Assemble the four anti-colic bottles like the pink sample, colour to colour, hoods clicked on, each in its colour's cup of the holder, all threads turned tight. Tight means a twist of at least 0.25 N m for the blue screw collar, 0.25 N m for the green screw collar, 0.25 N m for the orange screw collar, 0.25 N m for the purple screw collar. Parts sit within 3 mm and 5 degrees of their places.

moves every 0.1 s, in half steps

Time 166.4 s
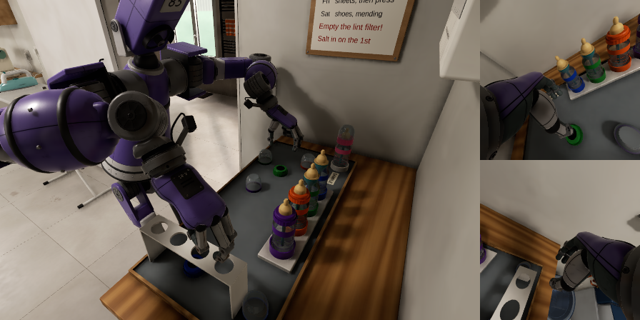C532 R485585322501600500574500433042t515518624i524575625m507575625r490540566e391545336 L535611450501600499407501536070t515496624i524411625m506410626r490460566e518561534

L509600570501446502500e486526519
L506606546501454502500
L503596527501466502500
R500500500 L500578512501480502500
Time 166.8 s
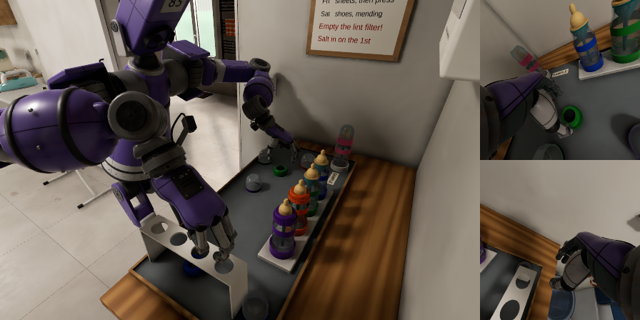C532 R485585322501600500574500433042t515518624i524575625m507575625r490540566e391545336 L536632459499600500400499507070t515496624i524410625m506410626r490460566e517567536

L500554504500490500500
L500524500
hold
hold
L500514500502500499500
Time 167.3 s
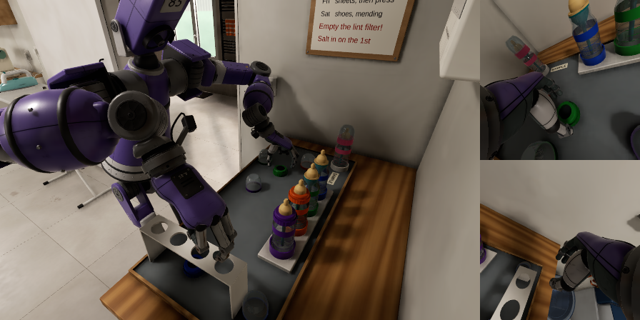C532 R485585322501600500574500433042t515518624i524575625m507575625r490540566e391545336 L536637459500600500400500505070t515496624i524410625m506410626r490460566e517570534

L500530500t500496500i500503500m500503500
L498534501i500501500m500501499
L498528501500498500500t500491500i500504500m500504499r500500499
L498516501t500496500i500504500m500504500r500500501
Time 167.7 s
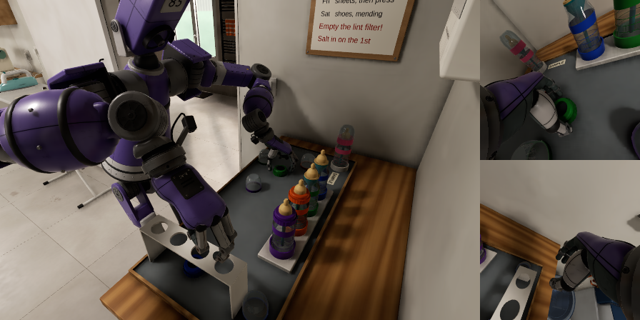C532 R485585322501600500574500433042t515518624i524575625m507575625r490540566e391545336 L536642459500600500400500504064t515492624i524412625m506412625r490460565e517573533

Lt500495500i500510500m500509500
Lt500496500i500506500m500510500r500500501
L500500500i500505500m500505500
Lt499500500i500501500m501500500
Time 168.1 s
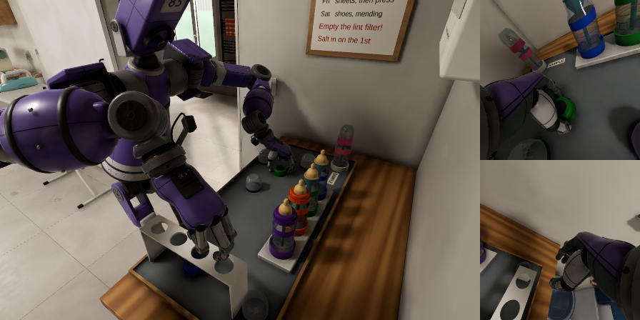C532 R485585322501600500574500433042t515518624i524575625m507575625r490540566e391545336 L536643459500600500400500504053t515489624i524419625m506420625r490460566e517573533

Lt500491500i500504500m500502500r500500499
Lt501483498i499508499m500507498r500500497
L500498500t502477497i499511499m499510498
L501482497m500510498r500500497
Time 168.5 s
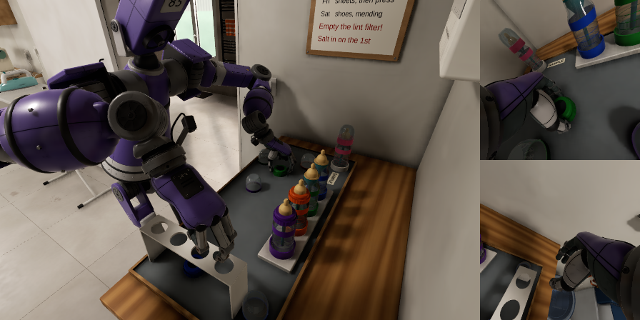C532 R485585322501600500574500433042t515518624i524575625m507575625r490540566e391545336 L536643460500600500400500504051t515486624i524420625m506420625r490460564e517573533

L503460493500498500500t502478496i499513498m500512497r500500497e507482496
L507438477500490500500r500500497e518478477
L509424459500482500500r500500497
L514414436500474500500m500511498r500500497
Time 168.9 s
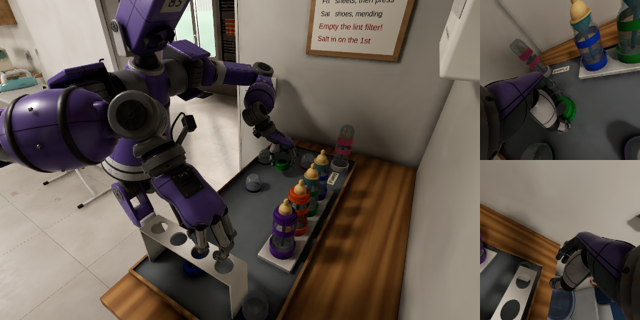C532 R485585322501600500574500433042t515518624i524575625m507575625r490540566e391545336 L537631455500600500400500497050t515487624i524421625m506421625r490460560e520570528

L517412423502468499500
L519410412500462500500t502477496r500499497e542474376
L520414409500460500500e534442371
L520416409500458500500e522412372
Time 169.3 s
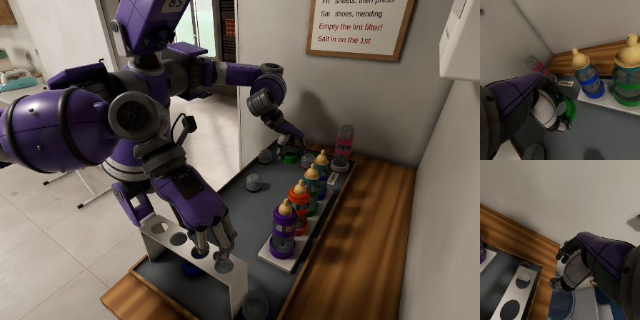C532 R485585322500600500574500433042t515518624i524575625m507575625r490540566e391545336 L541614438500600500404500472050t515487624i524421625m506421625r490459557e528564505

L522414408502458499500r500499499e506396373
L522418408502460499500e490392376
L522424405500462500500e472398378
L524438399500466500500r500498499e455412374
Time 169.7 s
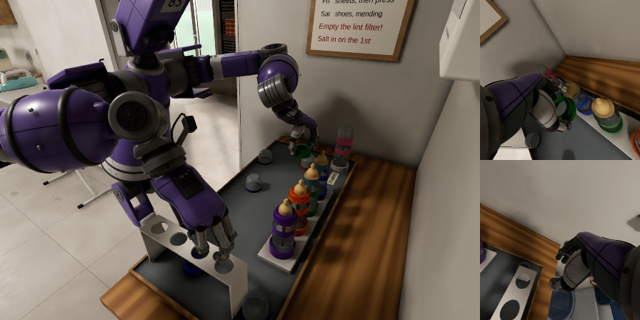C532 R485585322500600500574500433042t515518624i524575625m507575625r490540566e391545336 L545597419500600501416501445050t515487624i524421625m506421625r490458556e527543479

L524456397499470498500e443434373
L519508426499480498500e459484405
L512556459499488498500e482528445
L507574486e498542475
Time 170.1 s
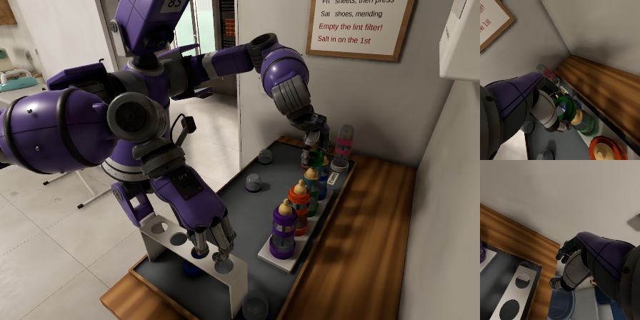C532 R485585322500600500574500433042t515518624i524575625m507575625r490540566e391546336 L549597403500600501426501432050t515487624i524421625m506421625r490456555e519538459

L502554496
L500534500
hold
hold
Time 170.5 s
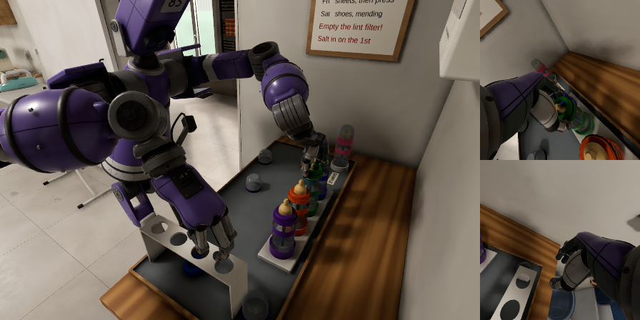C532 R485585322501600500574500433042t515518624i524575625m507575625r490540566e391545336 L549604402501600501426501432050t515487624i524421625m506421625r490456555e519541457

hold
L499504503498500501500
L500508504498500504500
L499512503498500504500
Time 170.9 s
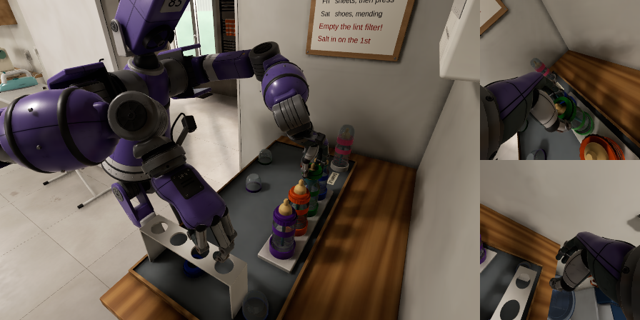C532 R485585322501600500574500433042t515518624i524575625m507575625r490540566e391545336 L549605403500600500426500432050t515487624i524421625m506421625r490456555e519542458

L500516500
L500516500
L500516500
L500512500
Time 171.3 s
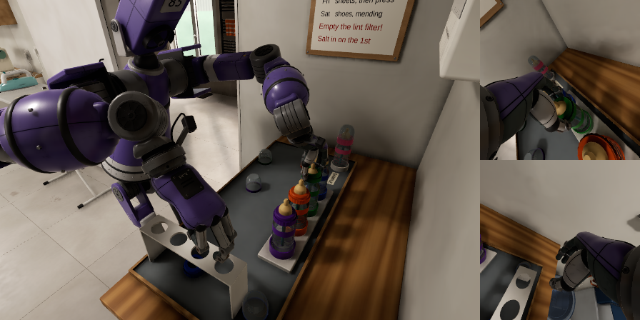C532 R485585322501600500574500433042t515518624i524575625m507575625r490540566e391545336 L549608403499600499426499432050t515487624i524421625m506421625r490456555e520544458

L500510500
L500508500
L500508500
hold
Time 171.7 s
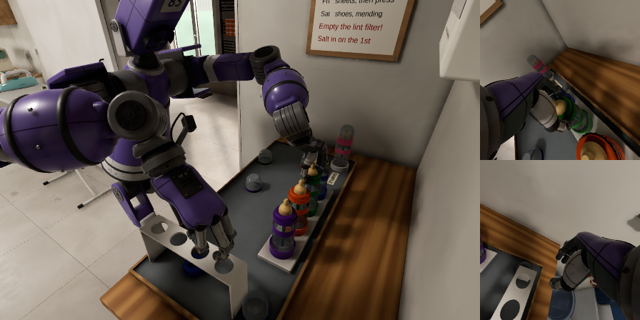C532 R485585322501600500574500433042t515518624i524575625m507575625r490540566e391545336 L549609403499600499426499432050t515487624i524421625m506422625r490456555e520544458

hold
L500506500500526500500
L500506500500554500500e517482541
L501506502500578500500
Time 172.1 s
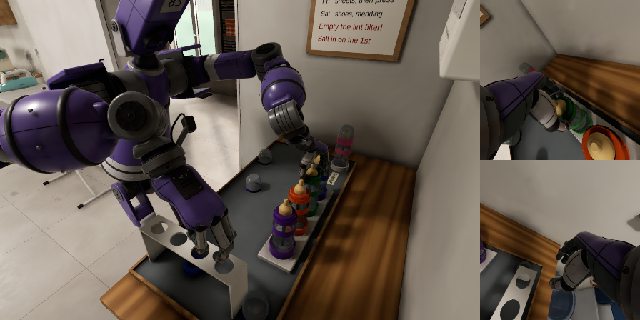C532 R485585322501600500574500433042t515518624i524575625m507575625r490540566e391545336 L549610403499600500412499452050t515487624i524421625m506422625r490456555e521543462

L501506502501594502500
L501506502501600502500e525486584
L500506500500602500500
L498508501498602501500e518498591
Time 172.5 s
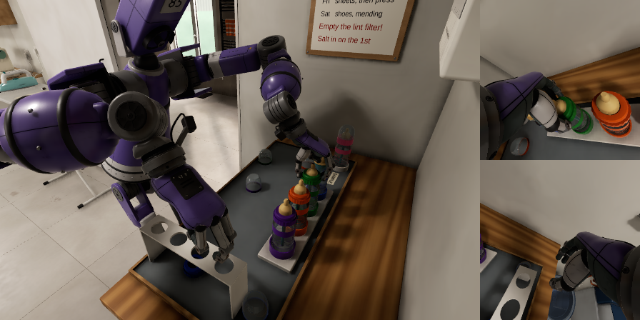C532 R485585322501600500574500433042t515518624i524575625m507575625r490540566e391546336 L549610403499600501402499520050t516487624i524421625m506422625r490456555e526540478

L498506501498600501500e512504582
L500508500500602500500
L499508503500602500500
L499506503500594500500
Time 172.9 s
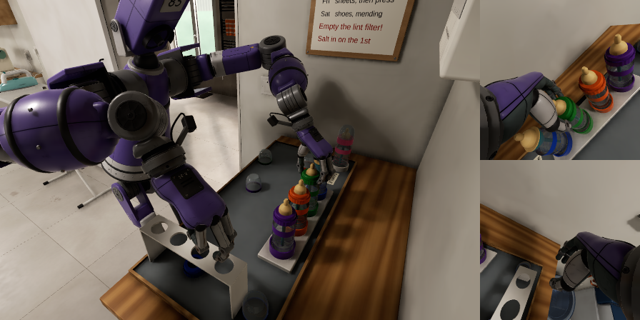C532 R485585322501600500574500433042t515518624i524575625m507575625r490540566e391545336 L549610403500600501438499579050t516487624i524421625m506422625r490456555e528541493

L501506502498582501500
L501508502498578501500
L500506500500576500500
L500506500500574500500e506566494
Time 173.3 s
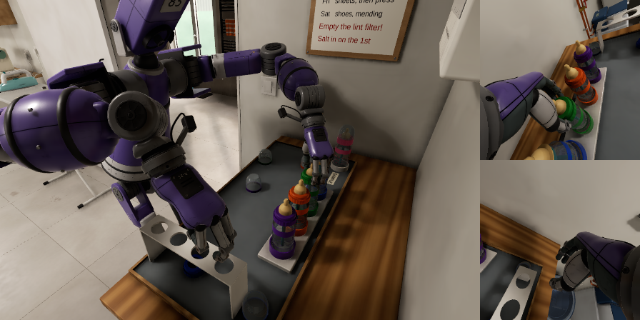C532 R485585322501600500574500433042t515518624i524575625m507575625r490540566e391545336 L549610402501600501489500599050t516487624i524421625m506422625r490456555e529547497

L501508502501582502500
L500508504501592502500
L499508503500600500500
L500508500500602500500
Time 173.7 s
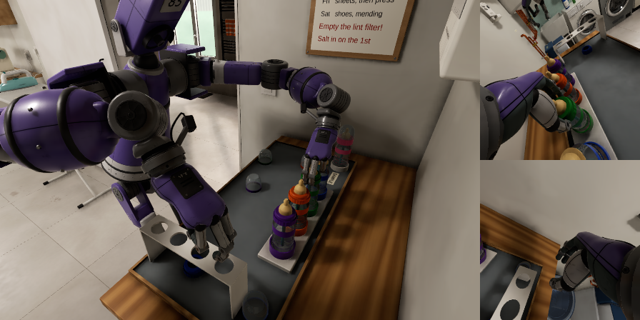C532 R485585322501600500574500433042t515518624i524575625m507575625r490540566e391545336 L549610403501600500551500586050t516487624i524421625m506422625r490456555e529559488

L500508500500586500500
L498506501500562500500t500478496i499511499m500510498
L499504503502538499500t500489499i499505500m500505499
L501502502t500501500i500499500m500500501
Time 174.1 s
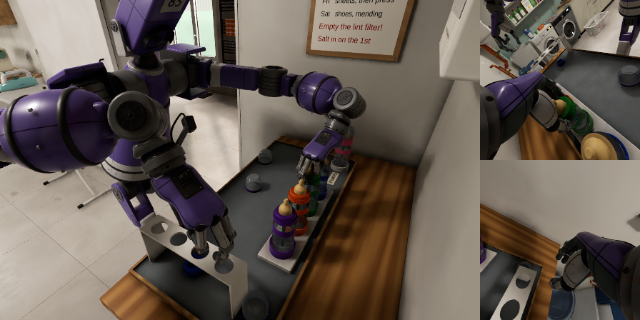C532 R485585322501600500574500433042t515518624i524575625m507575625r490540566e391545336 L549610403501600499580500560051t516487624i524420625m506421625r490456555e526560472

L501494502501488502500m500499500
L501486502501456502500t500502500i500499500m500499500
L502486503501428502500t500502500i500498500m500498499e520486594
L501490502500408500500t500503500i500497500m500497500e516478604
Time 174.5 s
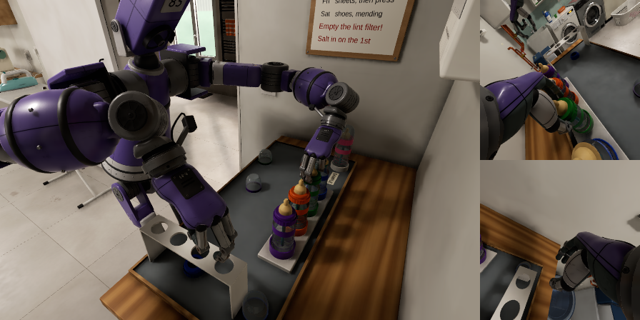C532 R485585322501600500574500433042t515518624i524575625m507575625r490540566e391545336 L550608403500600501554499584056t516490624i524418625m506419625r490456555e528559481

L498498501498402501500t499504500i500495500m500494500r500502504e509474596
L497498499498404501500t499503500r500503506e502460577
L497500499498412501500r500502507
L499498498498416501500t499500500r500501506
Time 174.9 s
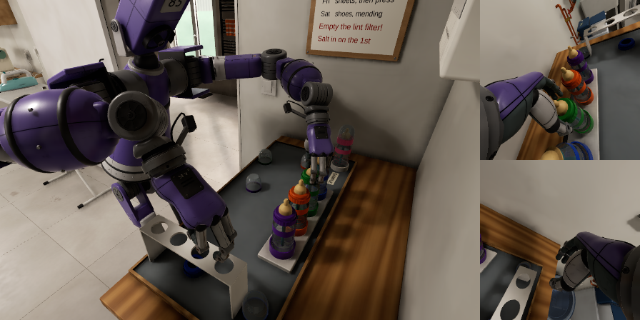C532 R485585322501600500574500433042t515518624i524575625m507575625r490540566e391545336 L549608403500600500491500600064t516493624i524414625m506414625r490459562e529551497

L499500498498418501500r500501505e494444506
L499500498498418501500
L500500500500416500500
L500500500500414500500e495472463
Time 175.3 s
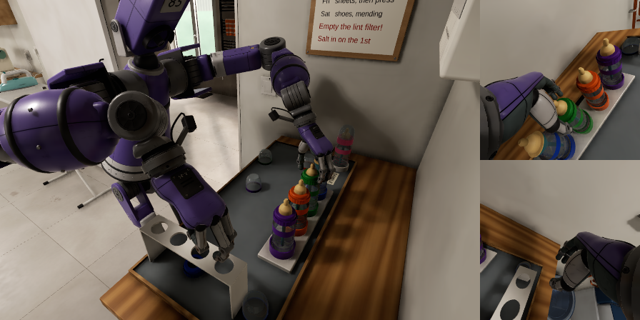C532 R485585322501600500574500433042t515518624i524575625m507575625r490540566e391545336 L549608403500600500437500578064t515493624i524414625m506414625r490460566e528542496

L502500499500404500500
L501498497500396500500
L501500497500390500500e489494412
L502500499500392500500
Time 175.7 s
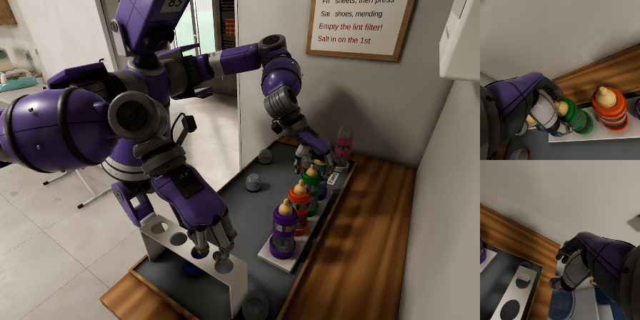C532 R485585322500600500574500433042t515518624i524575625m507575625r490540566e391545336 L549608403500600499401500516064t515493624i524414625m506414625r490460566e527539483

L500500500500392500500e478504402
L497502499501392502500
L499502498503392501500
L497504499501394502500t500497500i500503500m500503500e467532407
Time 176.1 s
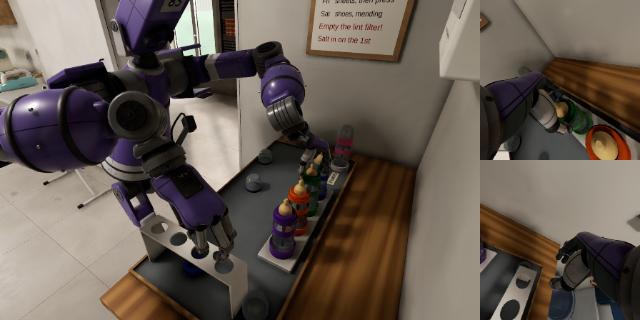C532 R485585322501600500574500433042t515518624i524575625m507575625r490540566e391545336 L550608403500600499413500451064t515493624i524414625m506414625r490460566e522542464

L497502499501394502500t500495500i500505500m500505500
L498500501501398502500i500505500
L497500499501418502500t500499500i500501500m500501500
L499500498500444500500t500494500i499503500m500503500r500500499
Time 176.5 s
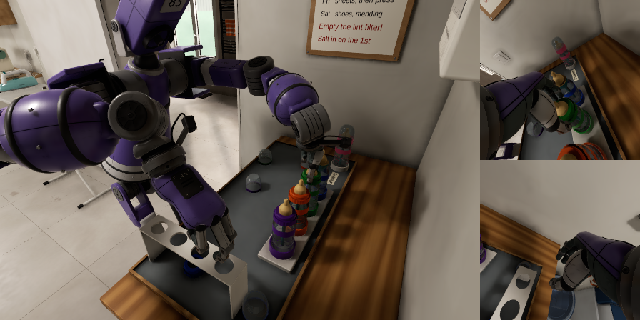C532 R485585322501600500574500433042t515518624i524575625m507575625r490540566e391545336 L549608402499600499469499405055t515489625i524418625m506418625r490460566e514550448

L500500500500472500500t500499500i500502500m500502500r500500501
Lt500496500i500505500m500505500
Lt500496500i500505500m500505500r500500501
Li500505500m500505500
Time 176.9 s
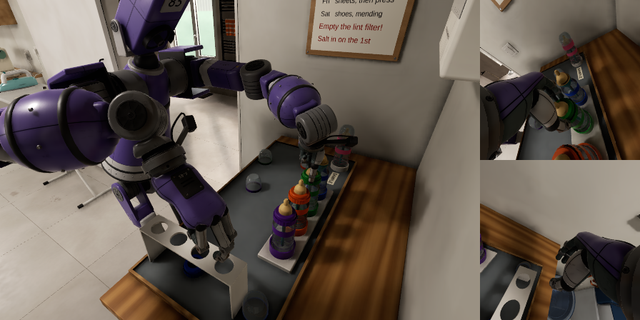C532 R485585322501600500574500433042t515518624i524575625m507575625r490540566e391545336 L549608403499600499477499403047t515485625i524423625m506423625r490460566e512552445

Lt500499500i500501500m500501500
Lt500491499i500504500m500503499r500499498
Lt501482497i499508499m500507498r500500497
Lt501478495i499510498m500510497r500500497
Li499510498r500500497
Lt502478496i499512498m500513497r500500497
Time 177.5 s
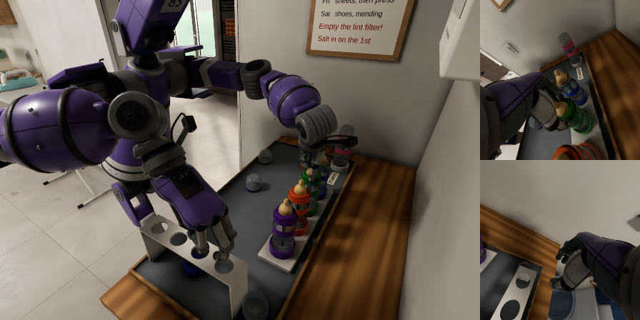C532 R485585322501600500574500433042t515518624i524575625m507575625r490540566e391545336 L549608403499600499477499403044t515483624i524424625m506423625r490460563e512552445

Lr500500497
Lr500500497
L500502500500504500500r500500497
L502506499500526500500
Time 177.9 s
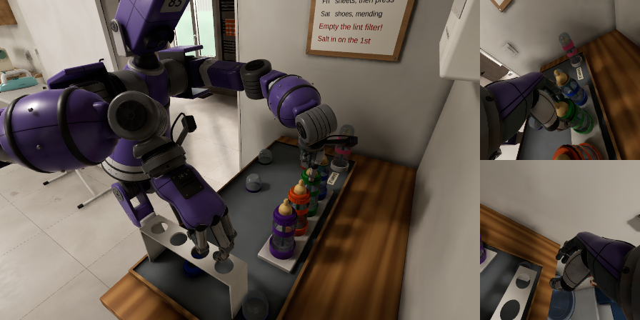C532 R485585322501600500574500433042t515518624i524575625m507575625r490540566e391545336 L549607403499600500476499403044t515483624i524424625m506423625r490460559e512551445

L502508499500556500500t502478495r500499498
L502508499499582498500
L500508500499598498500e543464579
L500508500498606501500r500499499e540464586
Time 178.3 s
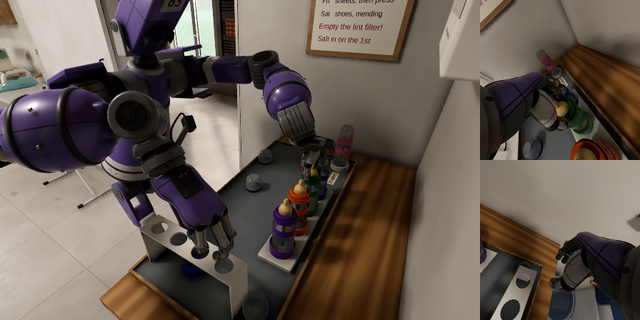C532 R485585322501600500574500433042t515518624i524575625m507575625r490540566e391545336 L549608403501600500431500428044t515483624i524424625m506423625r490459557e519546457

L500508500499608503500e535470589
L500508500499608503500e531476594
L499508498498608501500r499499499
L497508499498608501500
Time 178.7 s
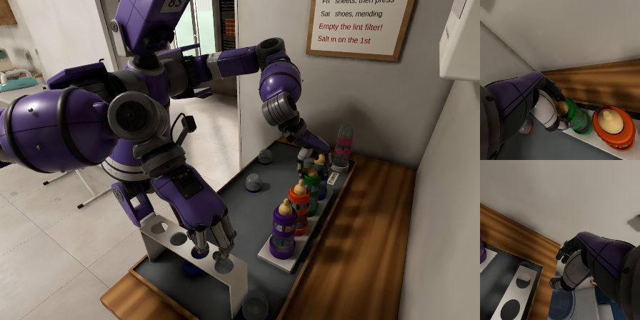C532 R485585322501600500574500433042t515518624i524575625m507575625r490540566e391546336 L550608403500600500401500485044t515483624i524424625m506424625r490458557e526540475

L498508501499608503500e518504595
L498508501499610503500e512508590
L498508501498606501500e507512578
L498508501498598501500e503510557
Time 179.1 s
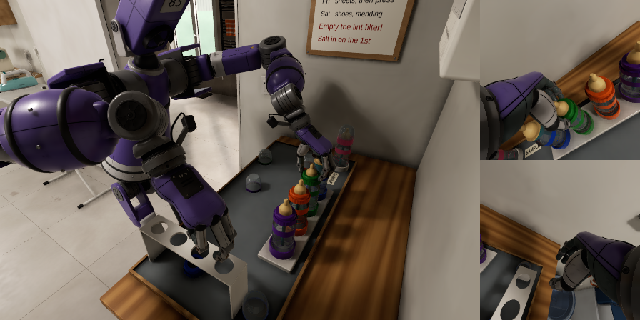C532 R485585322501600500574500433042t515518624i524575625m507575625r490540566e391545336 L549608403500600500424500565044t515483624i524424625m506423625r489457556e528541492

L498508501500588500500e501508535
L498508501501580502500
L498508501499580503500
L500508500499578503500e508564502
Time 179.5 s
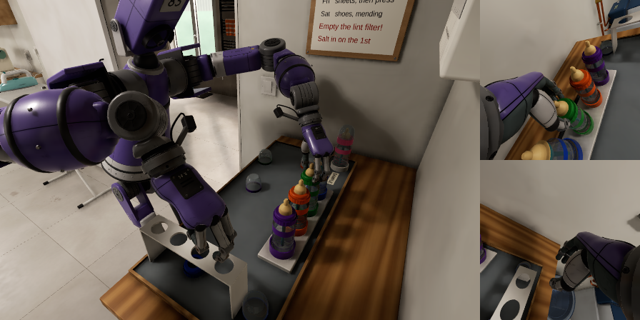C532 R485585322501600500574500433042t515518624i524575625m507575625r490540566e391545336 L549608402500600500474500596044t515483624i524424625m506423625r489457556e529545497

L501508502500582500500e507586486
L501508502501594502500e503582460
L499508503501600502500
L498508501501604502500
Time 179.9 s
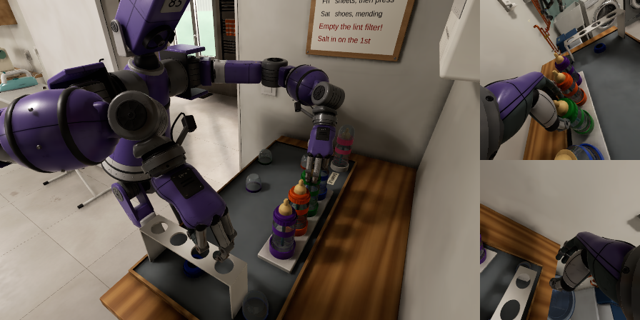C532 R485585322501600500574500433042t515518624i524575625m507575625r490540566e391546336 L550608403500600500536500593044t515483624i524424625m506424625r489457556e530559490

L498508501500596500500
L498508501500576500500
L498504501503546501500t501487498i499506499m500507498
L500502500503520501500t500499500i500501500m500501500
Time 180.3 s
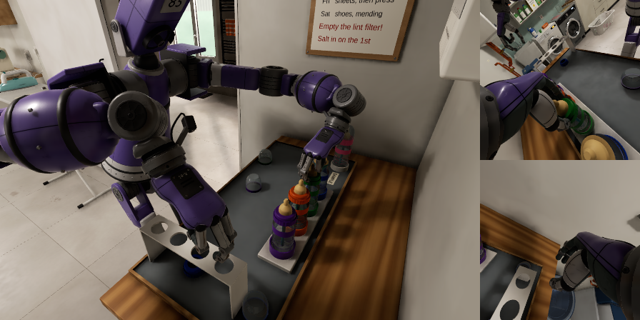C532 R485585322501600500574500433042t515518624i524575625m507575625r490540566e391545336 L549608403500600499578501563044t515483624i524424625m506424625r489457556e526561473

L501500502502494499500t500501500i500499500m500499500
L501500502502462499500t500501500i500498500m500498500e514496555
L501500502500434500500t500501500i500498500m500497500
L499500503500412500500t500502500i500497500m500497500
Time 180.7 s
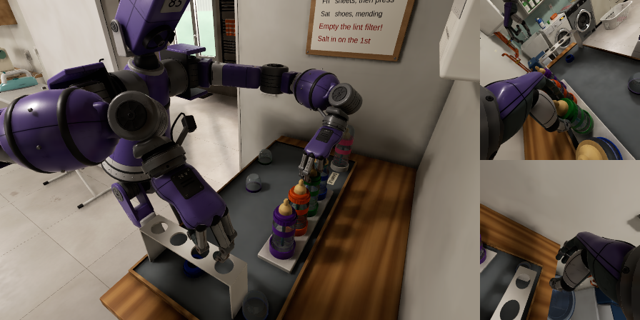C532 R485585322501600500574500433042t515518624i524575625m507575625r490540566e391545336 L549608403500600500563500578048t515485624i524422625m506422625r489457556e528560481

L499502503500400500500t500507500i500493500m500493500r500501503e510480601
L500500500498402501500t500506500i500493500r500501505
L499500498498408501500i499496500m500495500r501501505
L499500498498414501500m500499500r501501506
